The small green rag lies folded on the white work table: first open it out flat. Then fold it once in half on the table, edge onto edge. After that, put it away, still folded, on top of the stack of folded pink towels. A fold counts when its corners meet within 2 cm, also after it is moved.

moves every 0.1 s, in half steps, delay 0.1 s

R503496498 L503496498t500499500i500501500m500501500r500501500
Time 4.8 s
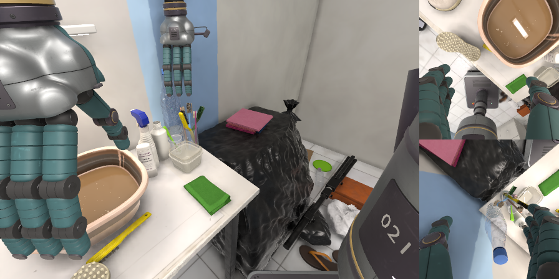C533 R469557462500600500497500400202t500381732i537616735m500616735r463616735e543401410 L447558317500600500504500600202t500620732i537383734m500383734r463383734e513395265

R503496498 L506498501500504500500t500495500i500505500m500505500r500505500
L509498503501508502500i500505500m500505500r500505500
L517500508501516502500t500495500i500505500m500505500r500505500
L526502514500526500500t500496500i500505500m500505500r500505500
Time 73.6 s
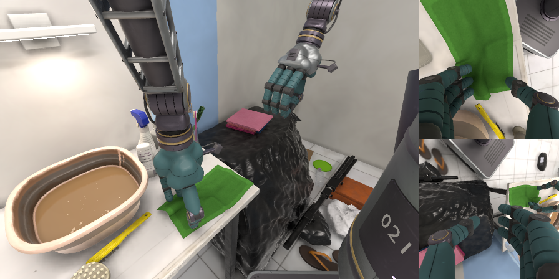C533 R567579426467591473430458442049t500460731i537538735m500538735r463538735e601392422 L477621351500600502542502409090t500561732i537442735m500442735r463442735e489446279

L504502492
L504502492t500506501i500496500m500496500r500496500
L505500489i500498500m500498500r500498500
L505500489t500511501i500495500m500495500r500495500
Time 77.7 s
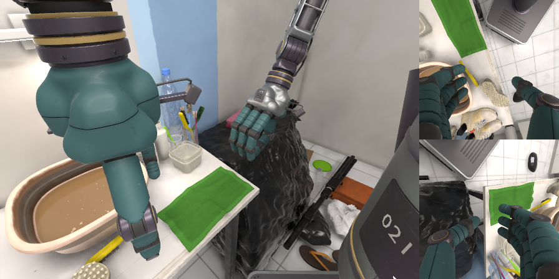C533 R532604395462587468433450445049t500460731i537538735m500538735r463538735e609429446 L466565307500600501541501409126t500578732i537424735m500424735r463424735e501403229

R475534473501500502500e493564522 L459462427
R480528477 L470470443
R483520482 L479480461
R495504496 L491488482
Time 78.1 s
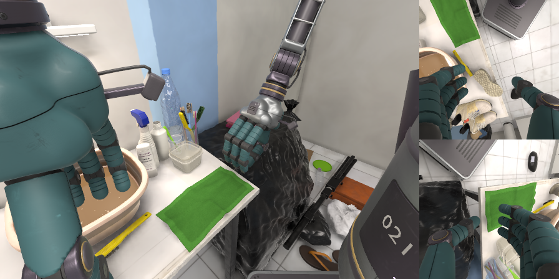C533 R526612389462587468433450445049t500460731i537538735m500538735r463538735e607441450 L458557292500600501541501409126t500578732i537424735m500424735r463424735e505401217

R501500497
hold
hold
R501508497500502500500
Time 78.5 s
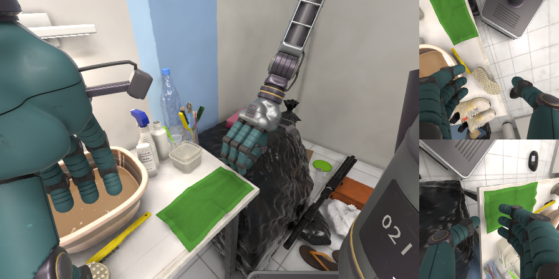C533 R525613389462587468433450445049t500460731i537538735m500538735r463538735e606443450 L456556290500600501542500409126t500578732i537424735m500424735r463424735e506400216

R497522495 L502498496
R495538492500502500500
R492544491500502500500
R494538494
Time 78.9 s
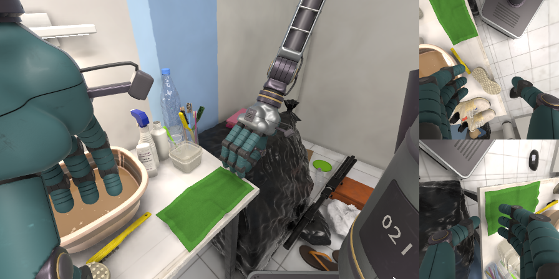C533 R524617388462587468433450445049t500460731i537538735m500538735r463538735e606449452 L456556290500600500542500409126t500578732i537424735m500424735r463424735e506400217

R498526497501502502500
R501516497
R503512498
R502508499
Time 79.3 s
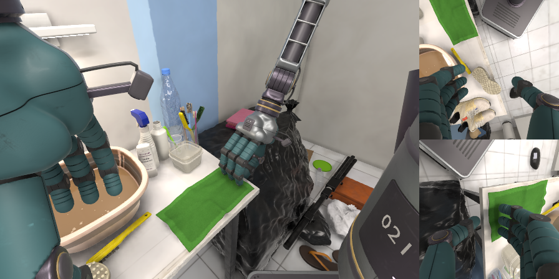C533 R523624388461586468432450446049t500460731i537538735m500538735r463538735e607458453 L456556290500600500542500409126t500578732i537424735m500424735r463424735e506400217

R502506499
hold
hold
R506500501r500499500
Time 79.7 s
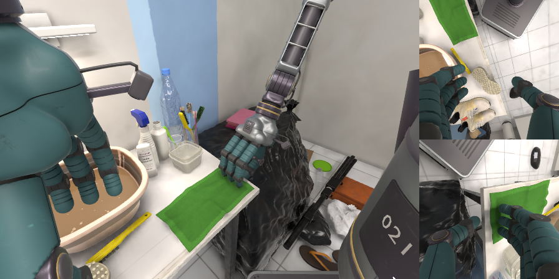C533 R523626388460586469432450446049t500460731i537538735m500538735r463538735e608460454 L456556290500600500542500409126t500578732i537424735m500424735r463424735e506400217

R509500506i500499500m500499500
R515500512
R520500516
R524500518r500498500
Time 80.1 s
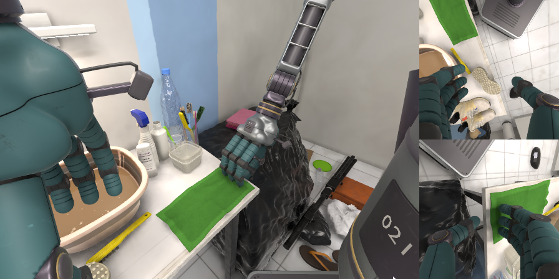C533 R524626389460586469433449446050t500460731i537538735m500538735r463539735e609459453 L456556290500600500542500409126t500578732i537424735m500424735r463424735e506400217

R524498518m500498500
R522498519i500498500r500497500
R522500519
R519500514m500498499r500497499
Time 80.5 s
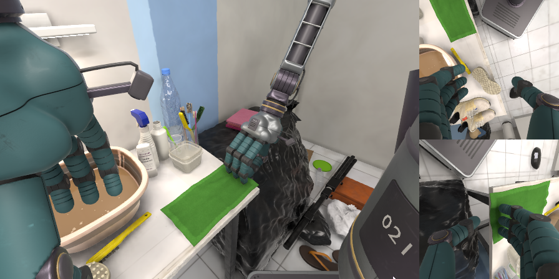C533 R528626392460586469433449446050t500460731i537538735m500538735r463538735e612457453 L456556290500600500542500409126t500578732i537424735m500424735r463424735e506400217

R515500512
Ri500498499
Rr500497499
hold
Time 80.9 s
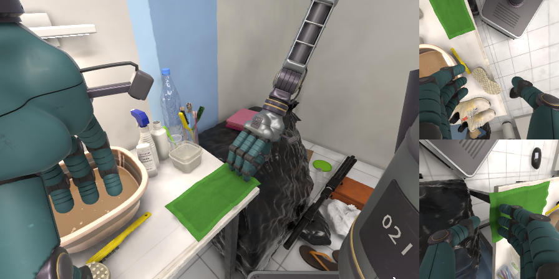C533 R531626395460586468433449446049t500460731i537538735m500537734r463538735e614456453 L456556290500600500542500409126t500578732i537424735m500424735r463424735e506400217

hold
R503494501t500497501i500501500m500501501r500500499
R503490501t500495501i500504500m500505501r500503500
R502488499496500505500i500505500m500506500r500505500
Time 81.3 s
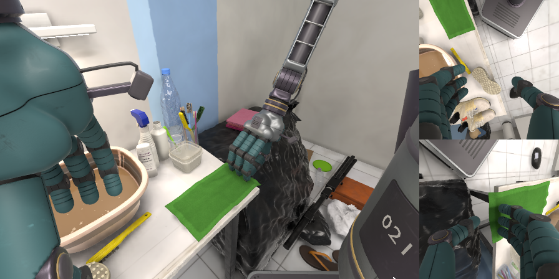C533 R531626395460586469432449446050t500459732i537537734m500537735r463537734e613455452 L456556290500600500542500409126t500578732i537424735m500424735r463424735e506400217

R501490497490500514500t500497500m500504500
R502498499483500521500
R502504499478500529500
R500506500478502531500 L502496499
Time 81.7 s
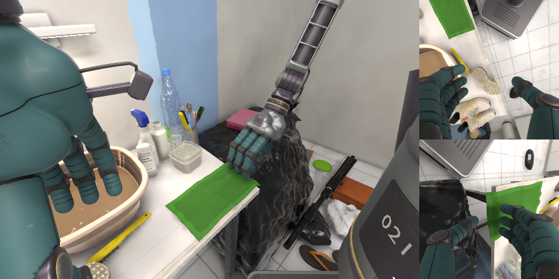C533 R531625395454581463437441450058t500456732i537542734m500542735r463542734e621459452 L456556290500600500542500409126t500578732i537424735m500424735r463424735e506400217

R502506499478502531500
R498506497480502528500
R494504494484502523500
R487502487490502514500 L501498497
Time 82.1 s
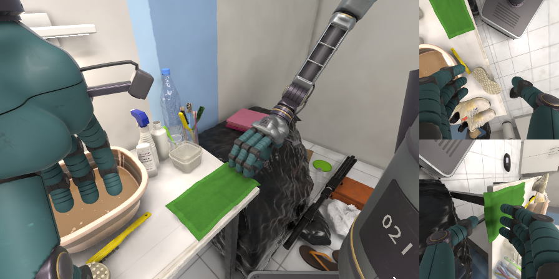C533 R530626394440563451450423460058t500455732i537542734m500542735r463542734e637475449 L456556290500600500542500409126t500578732i537424735m500424735r463424735e506400216

R481498482
R480496480
R486496485t500502500i500498500m500497500r500498500
R493496493t500503499i500499500m500498499r500499500
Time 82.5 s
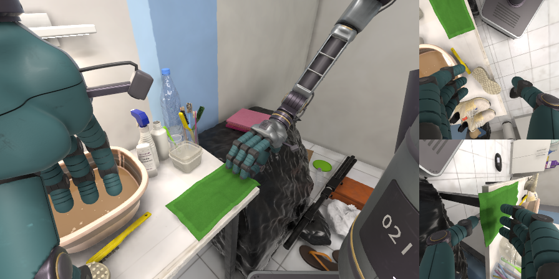C533 R526626391436557448455418465058t500455732i537542734m500542735r463542734e640483448 L456556290500600500542500409126t500578732i537424735m500424735r463424735e506400216

R498494497t500508498i500497499m500496499r500497499
R503494501t500504500i500496500m500496500r500497500
R503494501t500503500i500498500m500498500r500499500
R504494502t500508498i500495499m500495499r500495499
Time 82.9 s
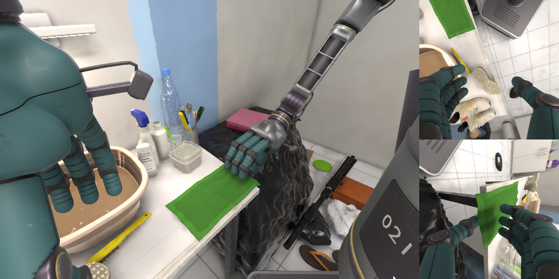C533 R525626390436558449455418465050t500460731i537540734m500539734r463540734e639483448 L456556290500600500542500409126t500578732i537424735m500424735r463424735e506400217

R504494499t500503501i500497501m500497501r500497501
R506494501t500503501i500496501m500496501r500497501
R504494499t500502502i500497501m500497501r500497501
R504492502t500504500i500495500m500495500r500495500
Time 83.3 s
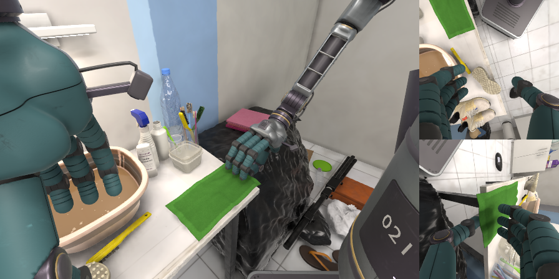C533 R526626391436558449455418464042t500464732i537535735m500534735r463536735e640482448 L456556290500600500542500409126t500578732i537424735m500424735r463424735e506400216

Rt500505500i500494500m500494500r500495500
R506494501t500505500i500495500m500494500r500495500
R504494499t500505500i500495500m500494500r500495500
R506494501t500505500i500495500m500495500r500495500
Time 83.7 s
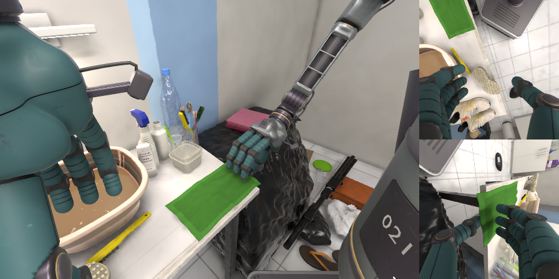C533 R526625391436558449455418464032t500469732i537530735m500529735r463531735e640481448 L456556290500600500542500409126t500578732i537424735m500424735r463424735e506400216

R503494501t500505500i500495500m500494500r500495500
R504494499t500505500i500495500r500495500
R504494499t500505500i500495500m500494500r500495500
R506494501t500505500i500495500r500495500
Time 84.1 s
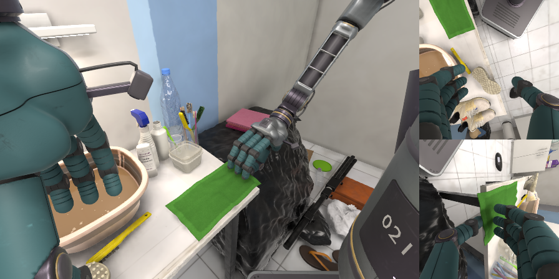C533 R527624392436558449455418464020t500474732i537524735m500522735r463525735e640480448 L456556290500600500542500409126t500578732i537424735m500424735r463424735e506400216

R504494502t500505500i500495500m500494500r500495500
R503494501t500505500i500495500r500495500
R503494501t500505500i500495500m500495500r500495500
R504492499t500505500i500494500m500494500r500495500
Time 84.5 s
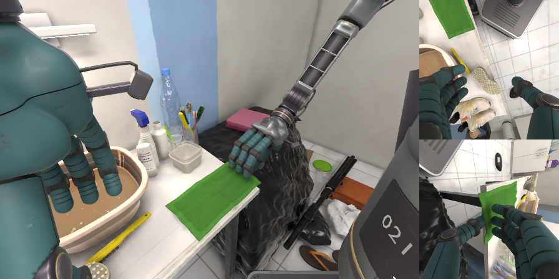C533 R527624392436557449455418465008t500480732i537519735m500516735r463519735e641479448 L456556290500600500542500409126t500578732i537424735m500424735r463424735e506400216

R506492501t500505500i500494500m500494500r500495500
Rt500505500i500494500m500494500r500495500
R502494499t500505500i500494500m500493499r500495500
Rt500506500i500494500m500497499r500495500
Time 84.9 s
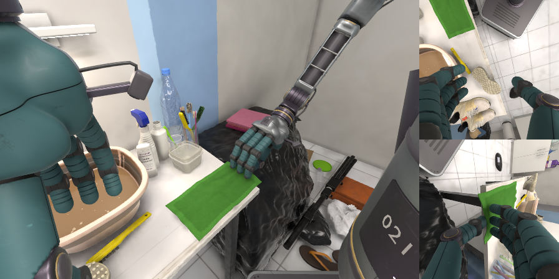C533 R528623393436558449455418464001t500483733i537512735m500512736r463514735e641479448 L456556290500600500542500409126t500578732i537424735m500424735r463424735e506400216

R502494499t500502499i500494500r500495500
Rr500495500
Rt500507497i500498499m500493497r500498499
Rt500516494i500495497m500489496r500496498
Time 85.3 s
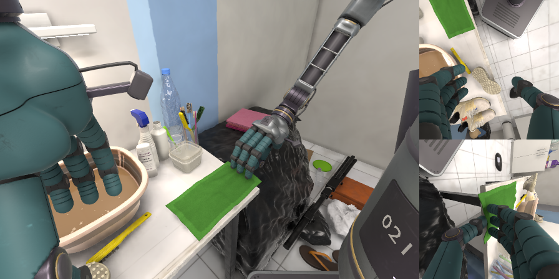C533 R528623393436558449455418464001t500484733i537505735m500513736r463507735e641478448 L456556290500600500542500409126t500578732i537424735m500424735r463424735e506400216

Rt500523490i500492495m500485494r500493496
Rt500525488i500491495m500484493r500492496
Ri500494497
hold
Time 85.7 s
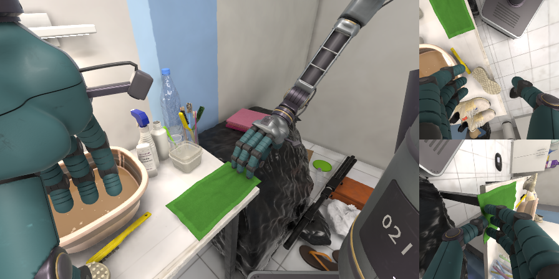C533 R528623393436557449455418465000t500486733i537498731m500514736r463502731e641478448 L456556290500600500542500409126t500578732i537424735m500424735r463424735e506400216

hold
hold
R501484497503500498500t500521489i500501500m500483494r500501500
R498470497506500494500t500518491i500502501m500484495r500502501
R496454493508500490500t500516493i500503502m500485496r500503502
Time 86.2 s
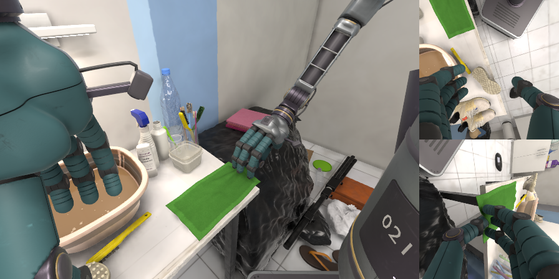C533 R528621393437559450454419464000t500487732i537496729m500515736r463499730e641475448 L456556290500600500542500409126t500578732i537424735m500424735r463424735e506400216

R492448488510498489500t500514493i500504502m500486496r500503502
R488444486510498489500t500513494m500487496r500503501
R483442482510498486500
R477440477510496486500t500512494i500502501
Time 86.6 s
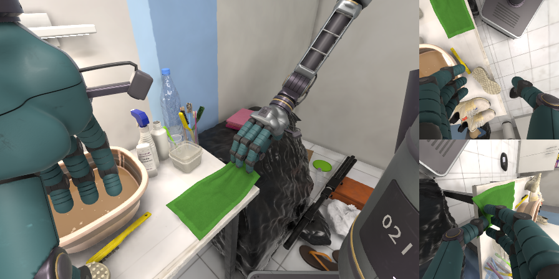C533 R526612391442567454448426458000t500487733i537500731m500515736r463502732e634459449 L456556290500600500542500409126t500578732i537424735m500424735r463424735e506400217

R471440471512494485500t500512495r500502501
R465444465512494485500m500488497
R461448459513494484500t500512495
R455456453513494484500
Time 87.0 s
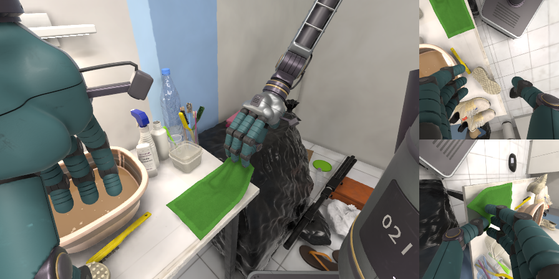C533 R520601385451577459441436451000t500486733i537501732m500514736r463504732e616440449 L456556290500600500542500409126t500578732i537424735m500424735r463424735e506400217

R452462453513494484500t500512495
R453472454512494485500m500489496
R457480456510494486500e368452474
R461488459510494486500e373460471
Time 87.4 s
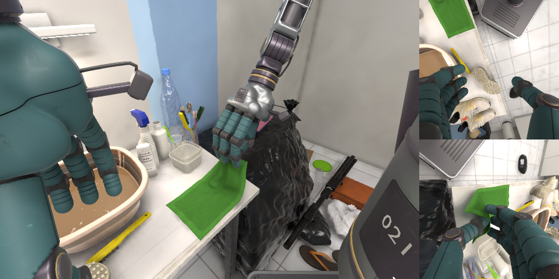C533 R510595376461585466437448443000t500486733i537501732m500514736r463504733e591428445 L456556290500600500542500409126t500578732i537424735m500424735r463424735e506400217

R463494462511494488500e374466465
R462498460511494488500e374470458
R463502462511494488500e374474451
R464508464511496488500e374478446
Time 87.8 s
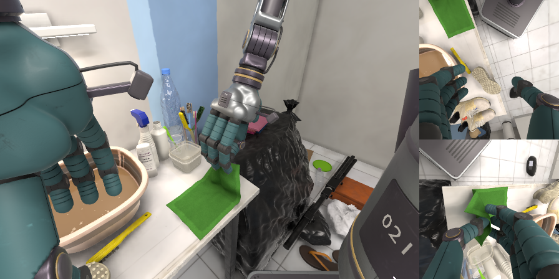C533 R502595368469590471435457437000t500486733i537501732m500514736r463504733e567423438 L456556290500600500542500409126t500578732i537424735m500424735r463424735e506400217

R467512464513496487500e375482441
R469518463513496487500e376490435
R467522464513496487500t500512495e379494429
R468528466513496487500e380502423
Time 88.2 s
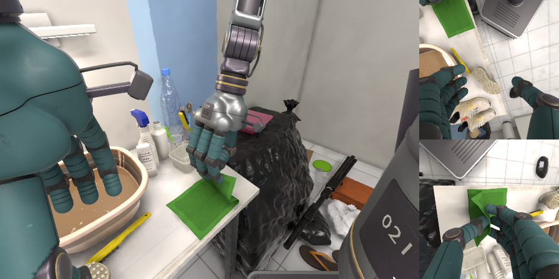C533 R495599362478595477433468433000t500486733i537501732m500514736r463504733e545421426 L456556290500600500542500409126t500578732i537424735m500424735r463424735e506400217

R472534468515496486500e383510421
R474538472516496487500e391516421
R480540477516496487500e403522425
R485540481514498488500
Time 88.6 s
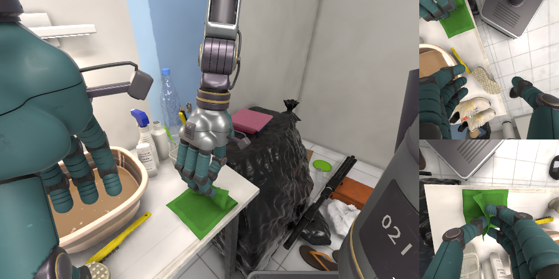C533 R490606357486598484433479429000t500486733i537501732m500514736r463504733e528423415 L456556290500600500542500409126t500578732i537424735m500424735r463424735e506400217

R490536485512498490500
R495534489513498491500
R496530493512500492500
R498522494508500495500
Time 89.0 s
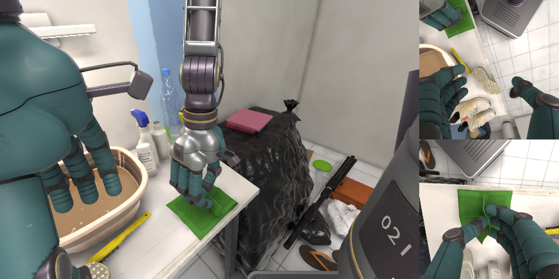C533 R487614354494600492432490427000t500486733i537501732m500514736r463504733e514428403 L456556290500600500542500409126t500578732i537424735m500424735r463424735e506400217

R501510497
hold
hold
hold
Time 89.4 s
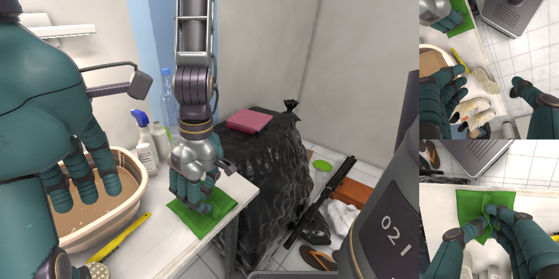C533 R487618354497600496432495427000t500486733i537501732m500514736r463504733e510430399 L456556290500600500542500409126t500578732i537424735m500424735r463424735e506400217

hold
hold
R499498496500504500500
R496498491500508500500
R494498487500512500500e493512500
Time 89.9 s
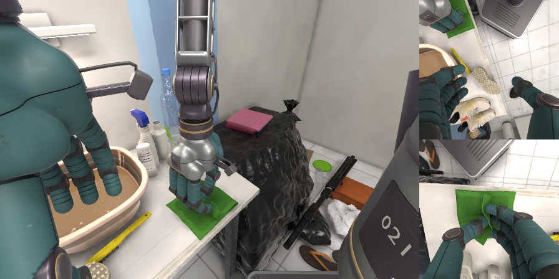C533 R487618353496600496432495427000t500486733i537501732m500514736r463504733e510430400 L456556290500600500542500409126t500578732i537424735m500424735r463424735e506400217

R493496486500514500500e493512497
R493496490500514500500e494510499
R496496491500512500500e495510496
R498496494e497508502
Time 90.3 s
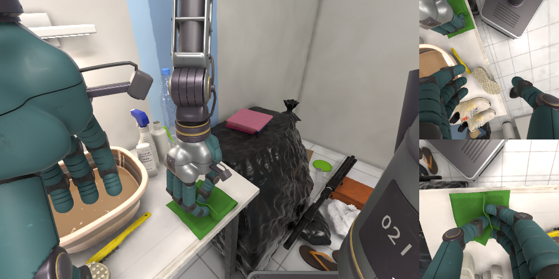C533 R485618351496600496425495434000t500486733i537501732m500514736r463504733e509432399 L456556290500600500542500409126t500578732i537424735m500424735r463424735e506400217

Re496508498
hold
hold
hold
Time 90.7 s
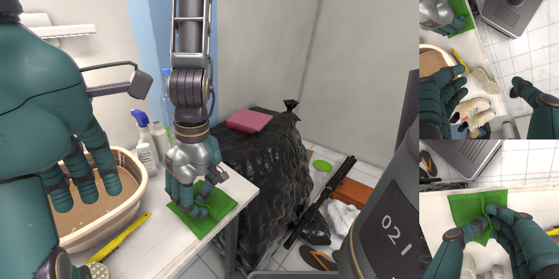C533 R485618351496600496423495436000t500486733i537501732m500514736r463504733e509432400 L456556290500600500542500409126t500578732i537424735m500424735r463424735e506400217

hold
R501496497
R498498494501502502500
R495498492501504502500
R493498490500506500500
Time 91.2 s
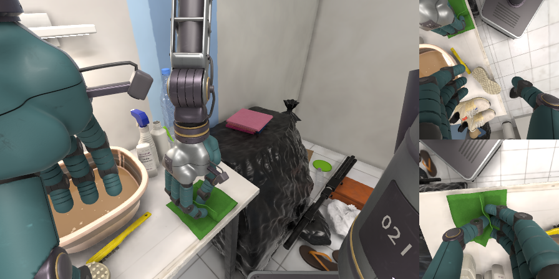C533 R484618350496600496423494437000t500486733i537501732m500514736r463504733e509432400 L456556290500600500542500409126t500578732i537424735m500424735r463424735e506400217

R491496489500506500500
R492498488500504500500
R492498488500504500500
hold
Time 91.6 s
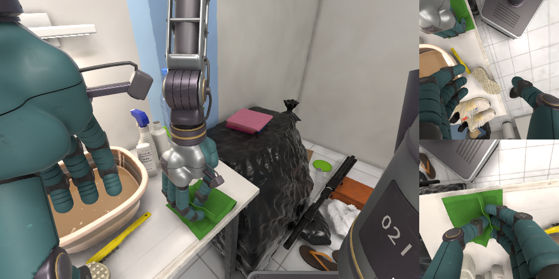C533 R482618348496600497420495440000t500486733i537501732m500514736r463504733e508433398 L456556290500600500542500409126t500578732i537424735m500424735r463424735e506400217

hold
hold
hold
hold
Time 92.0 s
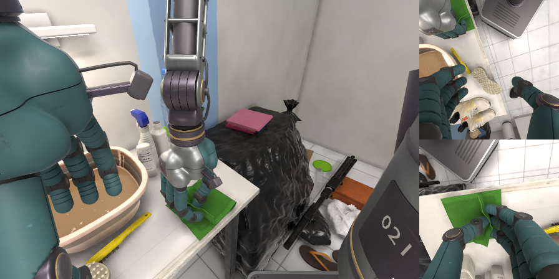C533 R482618348496600497420495440000t500486733i537501732m500514736r463504733e507433398 L456556290500600500542500409126t500578732i537424735m500424735r463424735e506400217

R499496496
R497494492
R493494490500502500500
R492494488
R493494490
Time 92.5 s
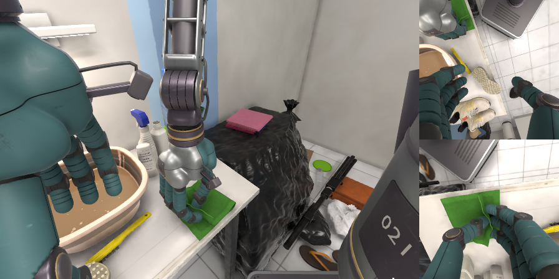C533 R480618347496600496420495441000t500486733i537501732m500514736r463504733e507433397 L456556290500600500542500409126t500578732i537424735m500424735r463424735e506400217

R495494492501502502500
R497496495
hold
hold
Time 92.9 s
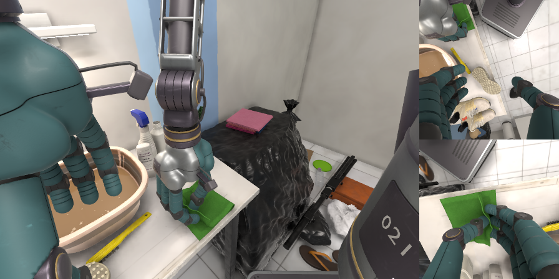C533 R479618345495600497419494442000t500486733i537501732m500514736r463504733e506433396 L456556290500600500542500409126t500578732i537424735m500424735r463424735e506400217

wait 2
Rt500509496i500503501m500492497r500503501
Rt500501497i500510502m500498498r500508501
Rt500494498i500516502m500503498r500513501
Rt500493499i500514502m500504499r500511502
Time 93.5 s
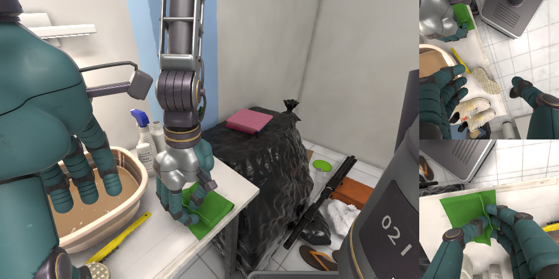C533 R479618345495600497419494442000t500486733i537504733m500514736r463507733e506433396 L456556290500600500542500409126t500578732i537424735m500424735r463424735e506400217

Rt500493500i500509501m500505499r500507501
Rt500496500m500503500
Rt500499500
Rt500499500i500502500m500501500r500502500
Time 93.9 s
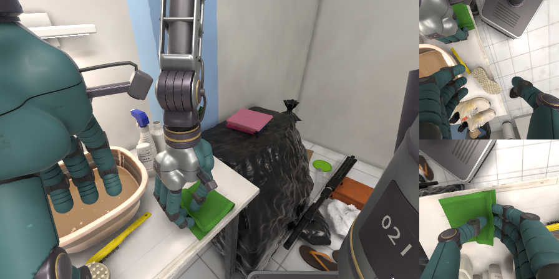C533 R479618345495600497419494442011t500479732i537518735m500518734r463517735e506433396 L456556290500600500542500409126t500578732i537424735m500424735r463424735e506400217

R502496496498498501500t500497500i500503500m500503500r500504500
R501496494498496504500t500498500i500502500m500502500r500502500
R498494494496494505500t500495500i500505500m500505500r500505500
R498494494494494506500t500498500i500502500m500502500r500502500
